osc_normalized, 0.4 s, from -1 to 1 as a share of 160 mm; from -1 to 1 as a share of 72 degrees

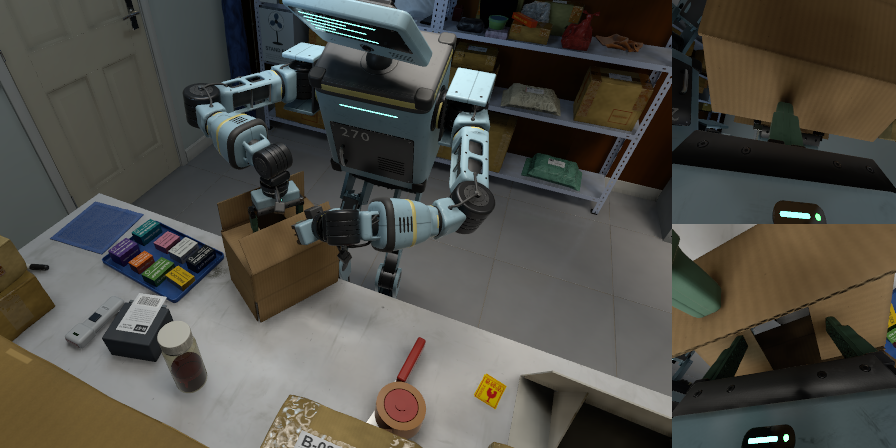R 481 -117 959, 1 0 -100, 77 -64 1, 110. L 498 -36 1010, -43 -69 -59, 85 -52 -1, 0. Base. Camera 1196 342 1729, -69 -28 -67, -40 92 2

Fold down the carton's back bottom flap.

[0.000, 0.000, 0.000, 0.000, 0.000, 0.000, -1.00, -0.016, -0.015, -0.214, -0.004, 0.001, 0.002, 1.00, 0.000, 0.000, 0.000]
